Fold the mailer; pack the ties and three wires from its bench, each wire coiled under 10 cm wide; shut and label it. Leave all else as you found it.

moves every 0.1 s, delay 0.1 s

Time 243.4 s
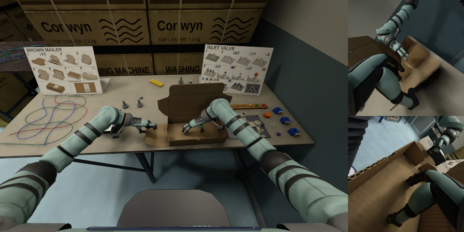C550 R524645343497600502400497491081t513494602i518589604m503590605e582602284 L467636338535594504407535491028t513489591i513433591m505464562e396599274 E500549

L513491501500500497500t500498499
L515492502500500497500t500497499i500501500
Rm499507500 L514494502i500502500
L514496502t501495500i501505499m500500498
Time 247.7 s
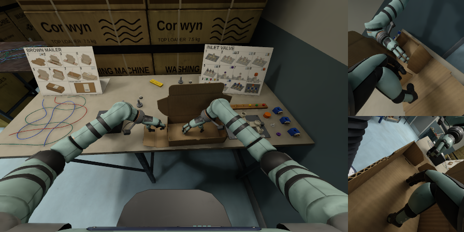C550 R524645343497600501400497491081t513494602i518589604m503590605e581602284 L477635339521598503403521491015t514480591i514442591m505464562e400596282 E500549

hold
Rm499501501
hold
Rm499501502 L495499500t500503500i499496500
L482499499t499508500i499491500
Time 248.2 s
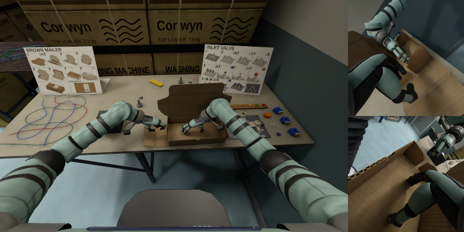C550 R524645343498600501400498491081t513494602i518589604m503590604e581602284 L477635339521598503403521491015t514480591i514442591m505464562e400596282 E500549

L470501498
L464507498t498506500
L467515498t499503500
L480524499
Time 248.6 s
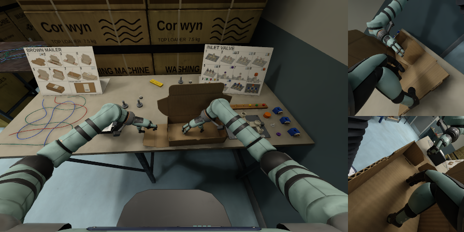C550 R524645343497600501400497491081t513494602i518589604m503590605e581602284 L464637338521598503403521491027t513488591i513433591m505464562e394595277 E500549

L494526500
L503517501500500501500
Rm500501502 L509506502t501500500
L514500502
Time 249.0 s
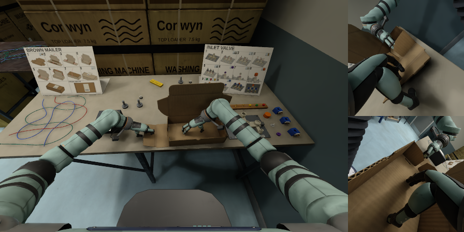C550 R524645343497600501400497491081t513494602i518589604m503590605e581602284 L462646338521598503403521491028t512489591i513433591m505464562e395598275 E500549

L515496502
L510489501
L506484501
Rm499500501 L508483501t499500500
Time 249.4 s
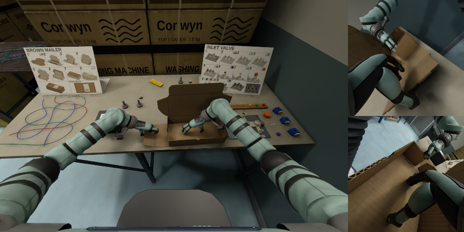C550 R524645343497600501400497491081t514494602i518589604m504590605e581602284 L467643338520598503403520491028t513489591i513433591m505464562e397598277 E500549

L510484501t500499500i500501500
L510487501t500496499i500504499m500500499
L510490502t501492499i501507499m500500497
L511492502t501489498i501509498
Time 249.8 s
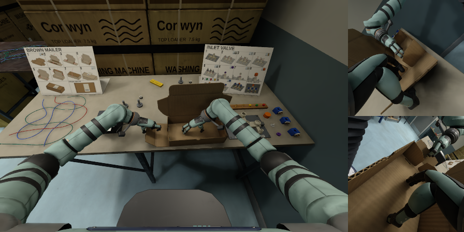C550 R524645343497600501400497491081t513494602i518589604m503590605e582602284 L471637338520598503403520491026t513488591i513435591m505464562e397596279 E500549

L512494501m500500497
L511495501t501492498i501505498m500500497
L509497502t500496500i500501500
L504500501t500496500i500501500m500500497
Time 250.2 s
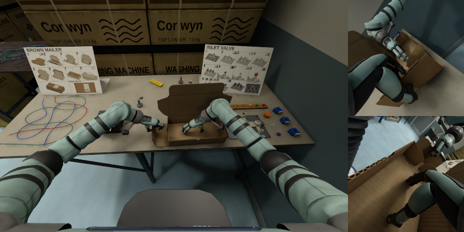C550 R524645343497600501400497491081t513494602i518589604m503590605e582602284 L476635339520598503403520491014t514480589i515443589m505463558e399595282 E500549

L500502500t500496499i500501500
Lt501489497i501508498m500500497
Lt501488496i501508498
L501500501t500500501i499497503m500501500
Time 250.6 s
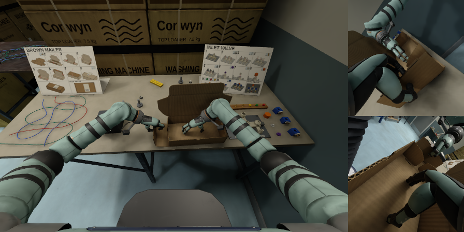C550 R524645343497600501400497491081t513493602i518589604m503590605e582602284 L476635339520598503403520491011t514479590i515447588m505463556e400595282 E500549

Lt501500501m500500505
Rm500501502 Li499494503m500500506
Lm500500507
Lt500499500m500500503
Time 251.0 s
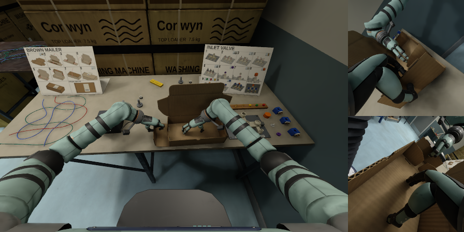C550 R524645343497600501400497491081t513494602i518589604m503590605e582602284 L476635339520598503403520491013t514479591i514443592m505463561e400595282 E500549

hold
hold
L494504500
L490507499t500495499i500504499m500500499
L493504500t501490496i502509496m500500497
